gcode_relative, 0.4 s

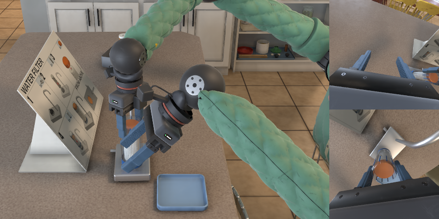R 803 203 147, 0 0 -100, -60 -80 0, 58. L 797 448 247, 71 6 -71, 8 -100 0, 72. Camera 749 1159 781, -3 -86 -52, -100 3 1

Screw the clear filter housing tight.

T1 G91 G1 X-0.1 Y-0.2 Z-0.4 A0.2 B0.1 C-26.0 S72.5
